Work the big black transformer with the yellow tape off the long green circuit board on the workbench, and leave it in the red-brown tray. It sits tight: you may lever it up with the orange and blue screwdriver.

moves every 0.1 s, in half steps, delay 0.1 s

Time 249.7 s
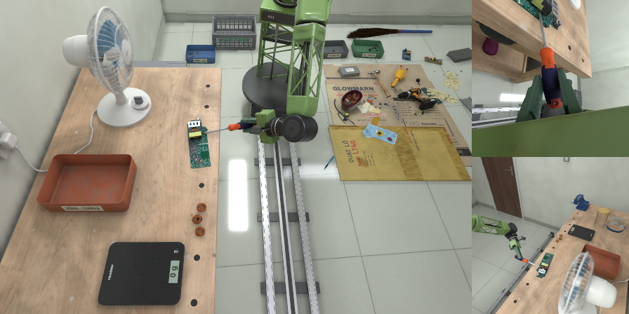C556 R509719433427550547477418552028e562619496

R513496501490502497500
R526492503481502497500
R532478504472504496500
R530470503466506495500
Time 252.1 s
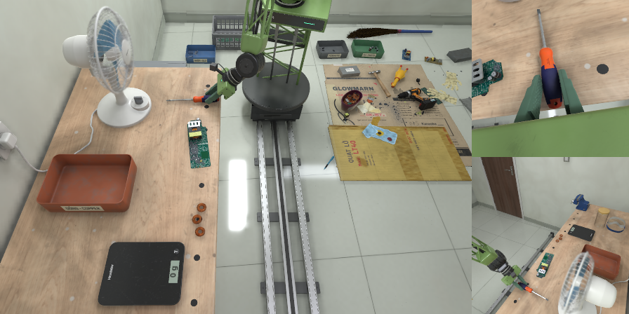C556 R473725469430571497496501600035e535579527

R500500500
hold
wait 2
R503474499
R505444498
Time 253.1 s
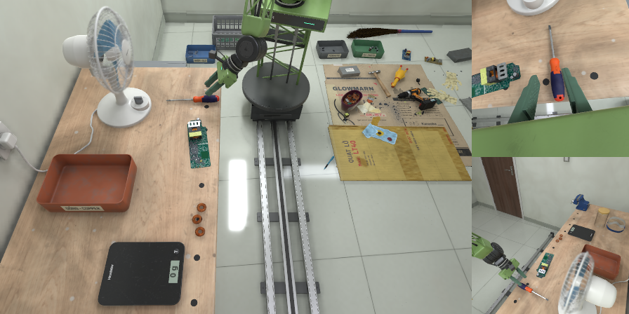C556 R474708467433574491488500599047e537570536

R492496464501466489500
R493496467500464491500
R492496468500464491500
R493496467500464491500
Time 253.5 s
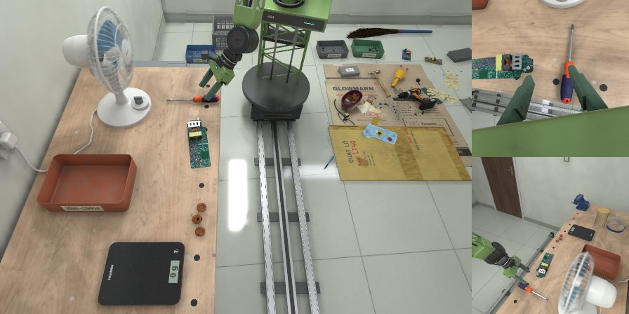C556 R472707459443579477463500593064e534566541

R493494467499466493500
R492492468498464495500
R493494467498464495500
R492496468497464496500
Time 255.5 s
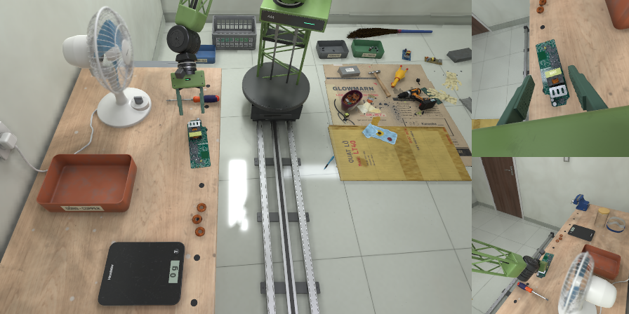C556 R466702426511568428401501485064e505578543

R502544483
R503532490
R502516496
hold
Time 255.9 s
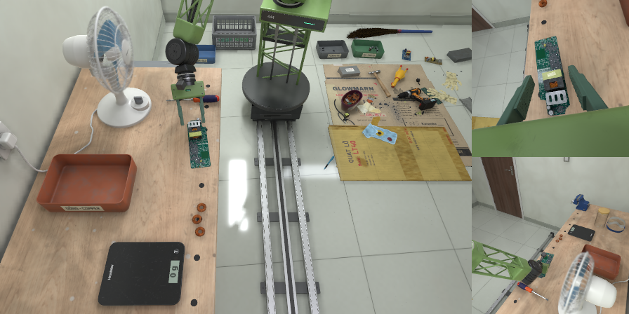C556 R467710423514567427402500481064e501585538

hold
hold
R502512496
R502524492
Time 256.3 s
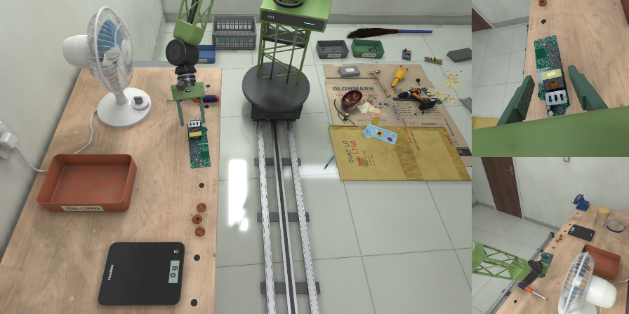C556 R467711423514567427402500481064e501585537

R504536489
R504538489
R504536489
R502530492497502501494
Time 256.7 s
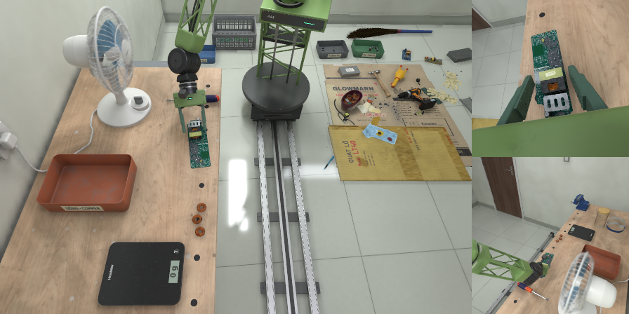C556 R468719421514567427402500481064e500590534

R502518496
R501514498500500500500
hold
hold
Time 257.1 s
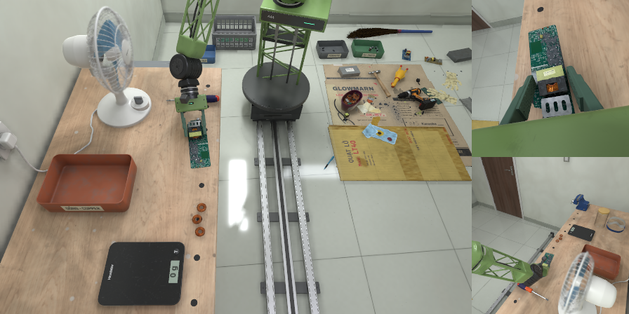C556 R468723420514567427402500482058e500593531

R500498500500500500460
R500500500500500500460
R500500500500500500460
R500500500500500500490
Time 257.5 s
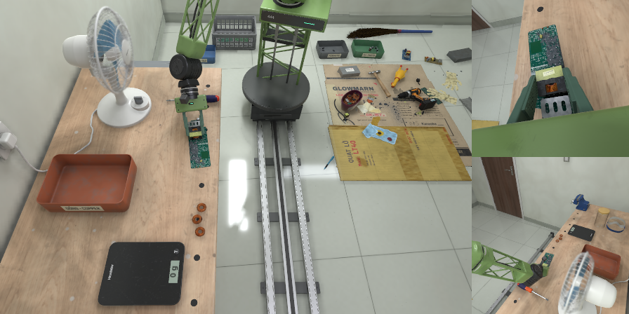C556 R468723420514567427402500482044e500594531

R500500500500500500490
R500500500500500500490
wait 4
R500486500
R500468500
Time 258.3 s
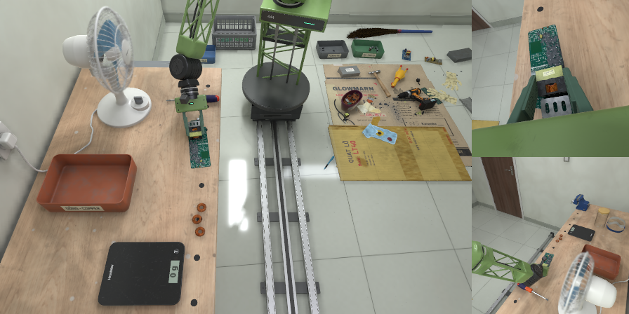C556 R468722420514567427402500482044e500594531

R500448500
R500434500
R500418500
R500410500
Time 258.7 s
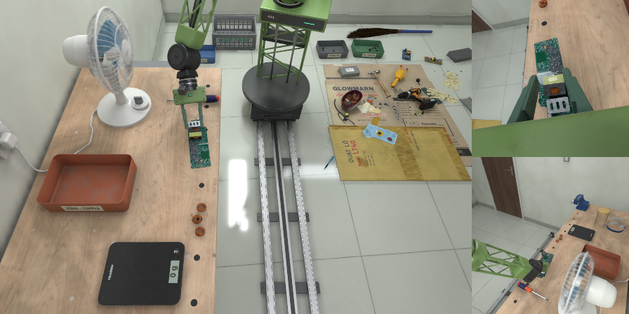C556 R468710419514567427402500482039e502587535

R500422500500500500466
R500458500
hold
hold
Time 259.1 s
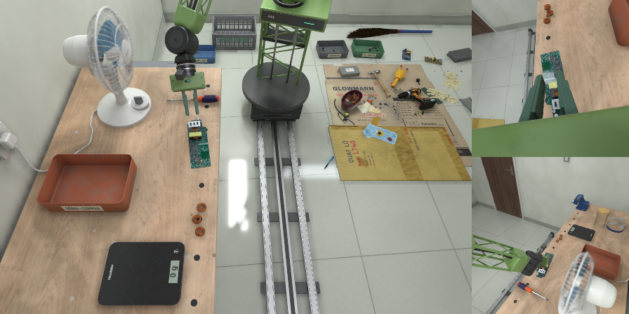C556 R468697420513567427402500482015e505579541

hold
R498520512500500500540
R495540522500500500540
R495548522500500500540
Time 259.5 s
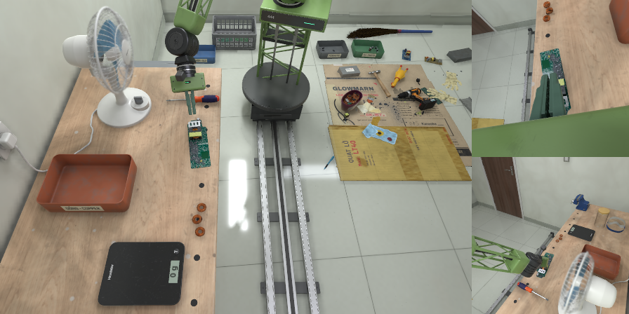C556 R468700421513567427402500482007e505580540

R499548515500500500540
R499540506500500500537
R500530500
R503514499
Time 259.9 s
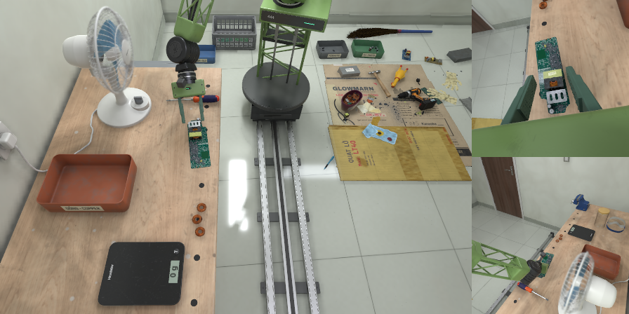C556 R467709424513567427402500482063e502584538

R502506501
hold
hold
R501510494500502500500
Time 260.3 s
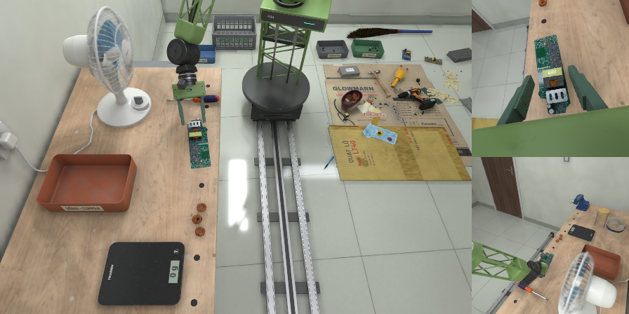C556 R467711424513567427402500482064e501585538

R501522489500506500500
R501536485500506500500
R502540483500506500500
R501538487500506500500
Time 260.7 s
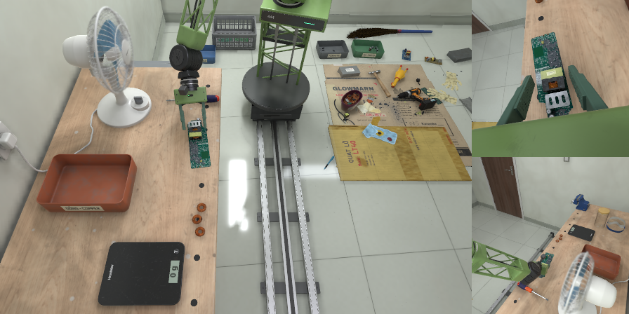C556 R467716421511567426401500485064e502588535

R502530492500504500494
R500518496500502500500
R500512496
R501508498
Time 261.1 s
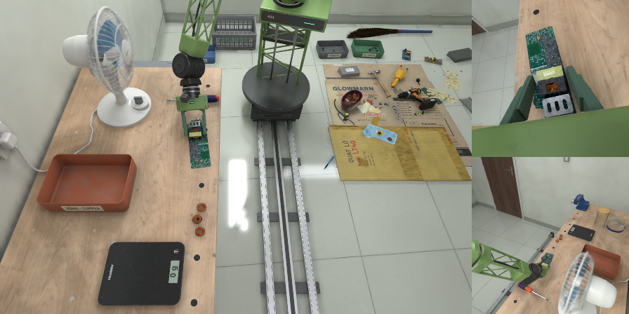C556 R468722420509567426401500488058e501592531

hold
R500500500
R500500500500500500460
R500500500500500500460
R500500500500500500460
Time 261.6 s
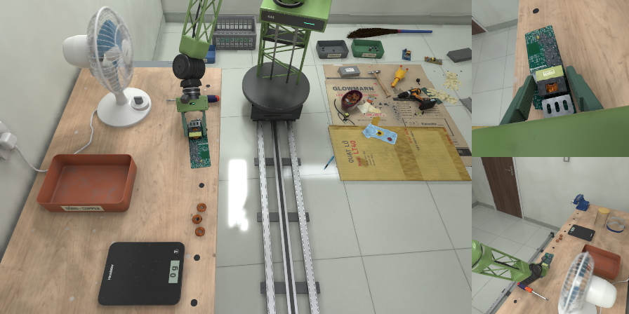C556 R468723419509567426401500488058e501593531

R500500500500500500460
R500500500500500500490
R500500500500500500490
R500500500500500500490
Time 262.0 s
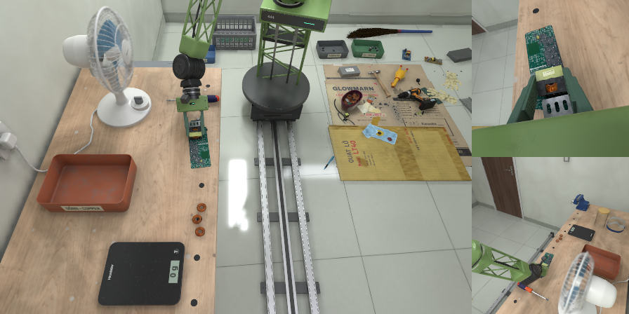C556 R468723419509567426401500488044e501593531

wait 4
R500484500
R500468500
R499448502
R500434500
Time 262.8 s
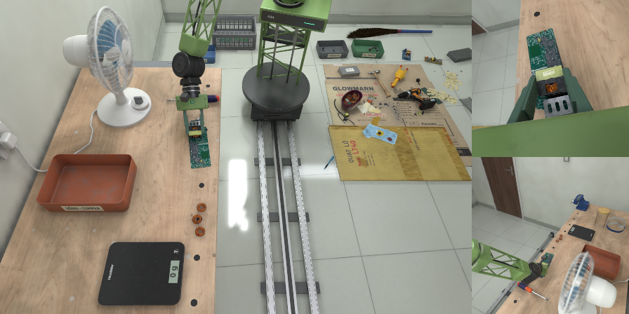C556 R468719419509567426401500488044e502591532

R500416500
R500408500
R500418500
R500438500
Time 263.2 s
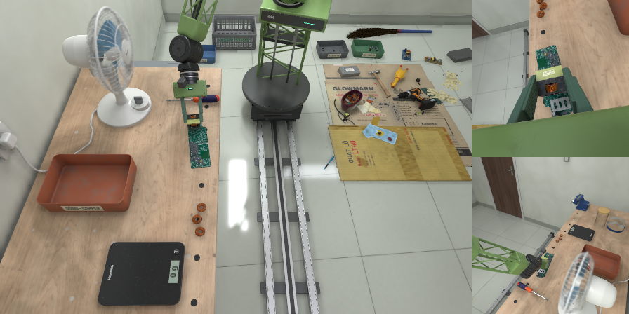C556 R468702419509567426401500488044e506581539

R500468500
hold
hold
R498500499
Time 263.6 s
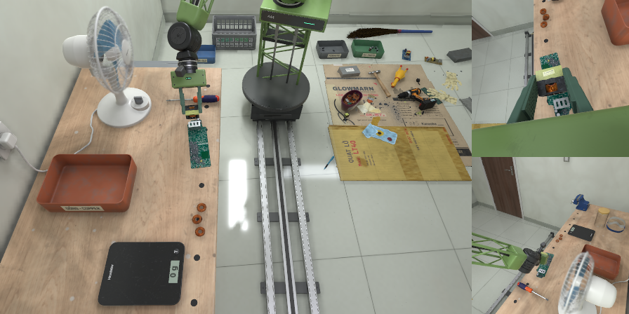C556 R468694420509567426401500488044e508577542

hold
B501500500
B508502498
B521507493
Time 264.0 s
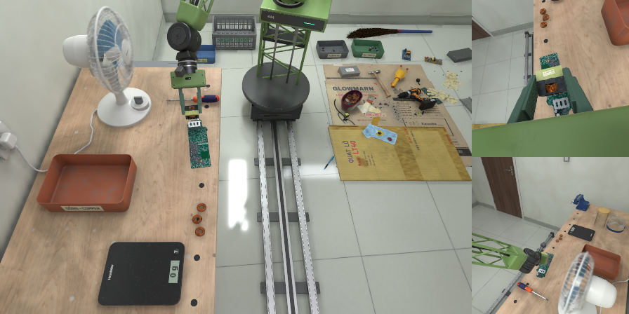C556 R468694419509567426401500488044e508577542

B536511489
B547514486
B552517485
B553518484
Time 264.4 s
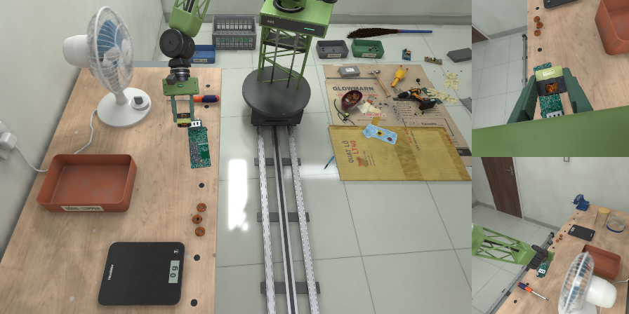C556 R460694408507567426400500491044e504577529

B549517485
B539514488
B526509492
B512504496
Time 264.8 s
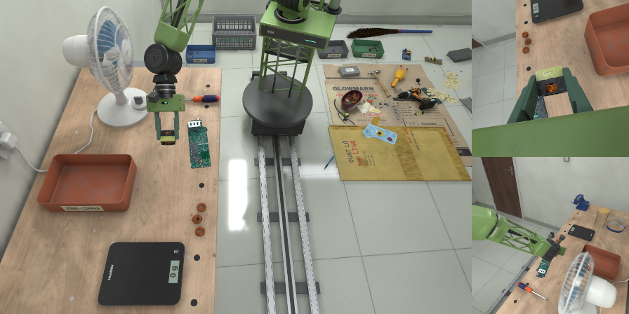C556 R450694391504567426400500495044e499577510

hold
hold
hold
hold
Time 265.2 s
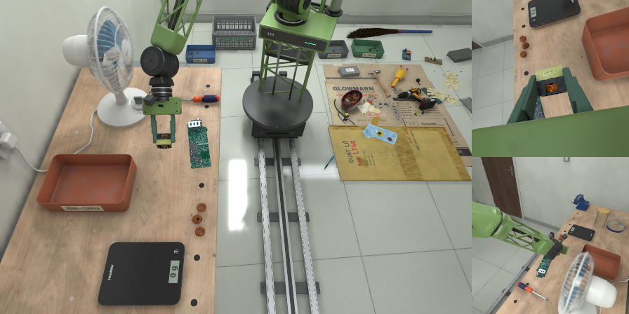C556 R448694389503567426400500496044e498577508

hold
R481498494498510504500
R462498486499518506500
R458498481499520506500
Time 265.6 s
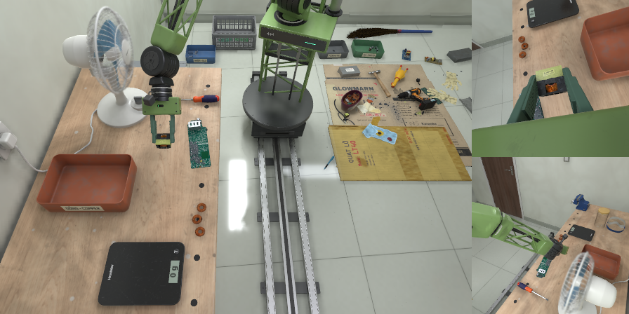C556 R447694388500566425400499499044e498577507

R460496482498520508500
R462494486496520507500
R460496485496522507500
R450500484501526507500
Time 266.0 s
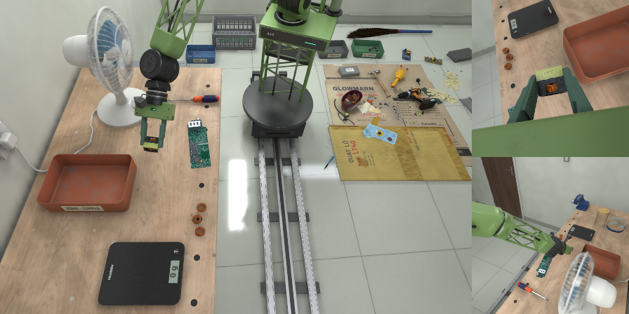C556 R438693385486565425401494514044e498579505

R442506482503532506500
R439510482504534505500
R437510481505534503500
R434504480504536505500
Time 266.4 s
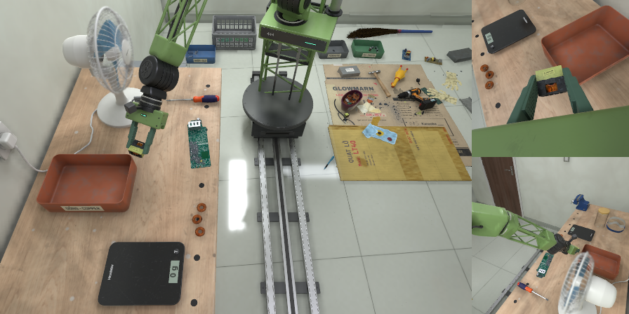C556 R426695381467565432407490535044e498583501

R430502478502538505500
R428496474499538506500
R423492474496538507500
R425494475497538505500
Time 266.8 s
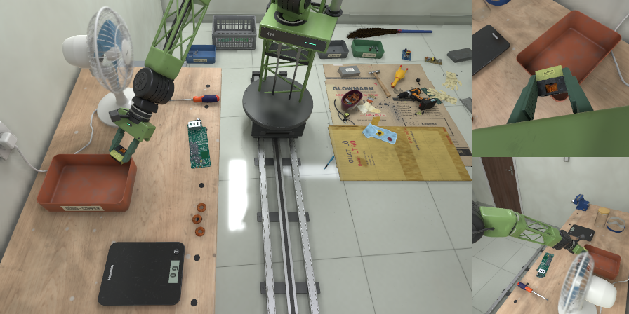C556 R411696377448565445420487559044e497592493

R428498477499536502500
R434506480499536497500
R437508481497536494500
R437508481494536494500
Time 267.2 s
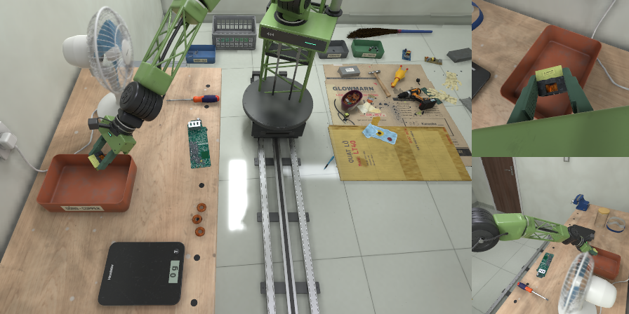C556 R396696372435564460440487579044e493606485

R435506480493536496500
R439512478491534495500
R442520477488530493500
R456548485489522496500
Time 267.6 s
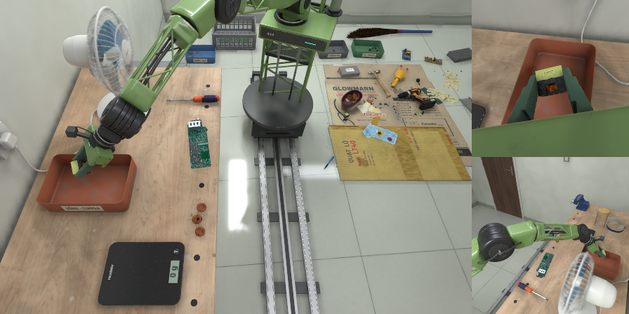C556 R382698367430567476463494593044e487627477

R474582493494512499500
R491586495497504501500
R497572496
R502550501
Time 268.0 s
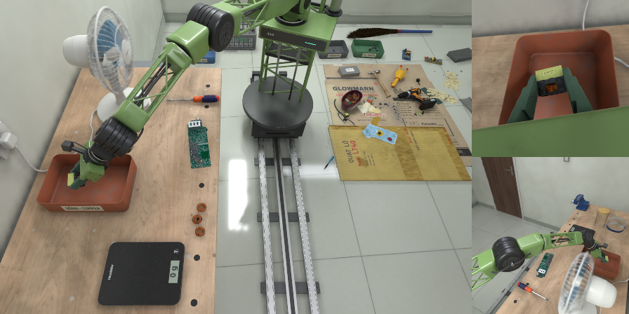C556 R375713365429567480473500596044e483646472

R502540501500500500500
R500524500
R500512500
R500504500
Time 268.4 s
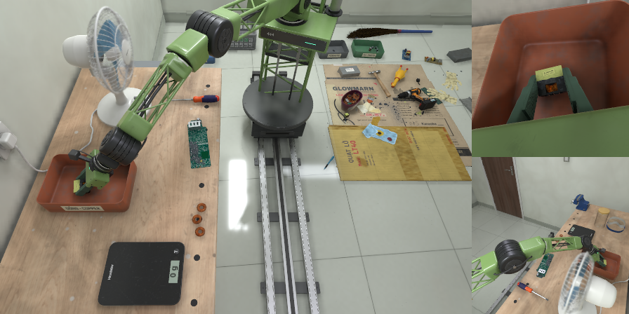C556 R375722365429567480473500596044e482651471

hold
hold
R502500501500500500519
hold
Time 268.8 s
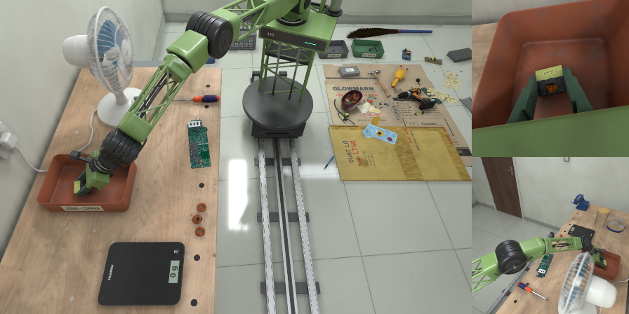C556 R375723365429567480473500596044e482651471

R500500500
hold
R500492500
R500466500
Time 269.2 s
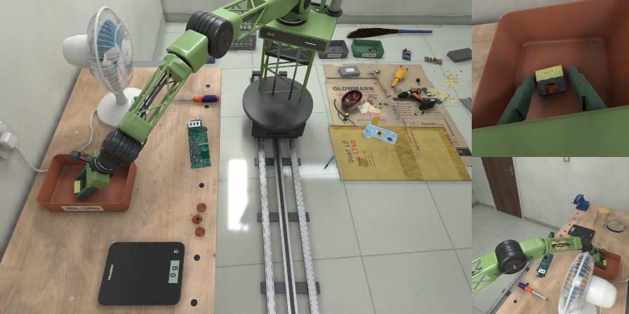C556 R376723365429567480473500596063e482651471

R502440501
R508416502
R516406504
R524404506
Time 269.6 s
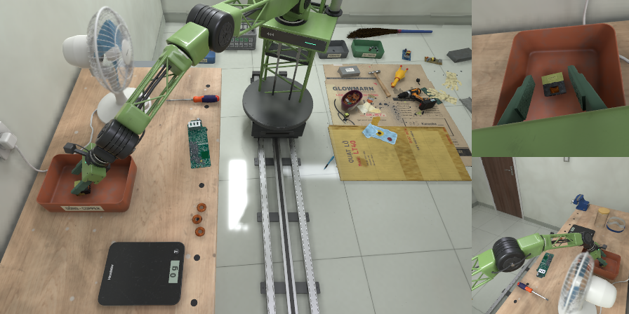C556 R376711365429567480473500596063e483644473

R527412508
R524426506
R517448507
R508478502
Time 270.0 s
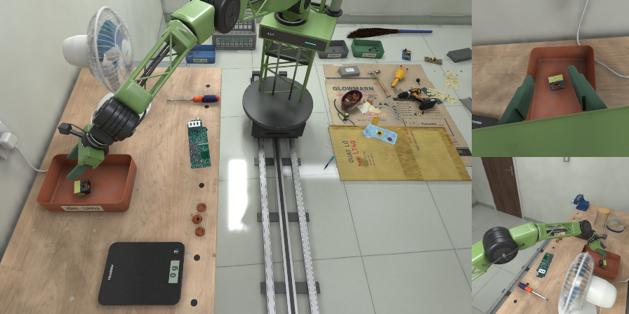C556 R382691367428567480473500596063e488629476

R503494499
hold
hold
hold
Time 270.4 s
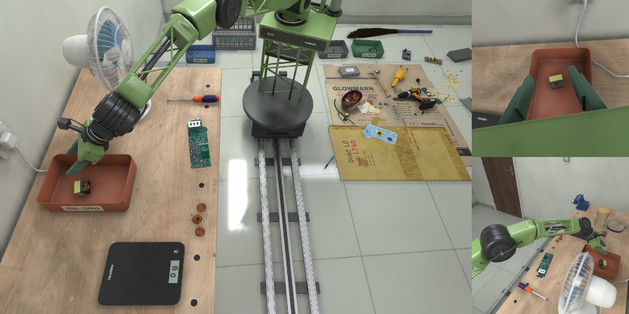C556 R383689367429567480473500596063e489627476

hold
hold
hold
hold
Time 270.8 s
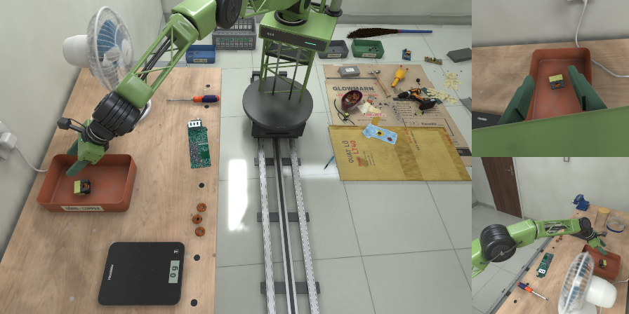C556 R383688367429567480473500596063e489627476

hold
hold
hold
hold
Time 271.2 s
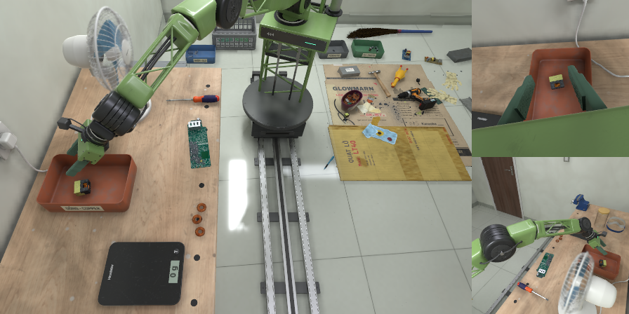C556 R383688367429567480473500596063e489627476

done
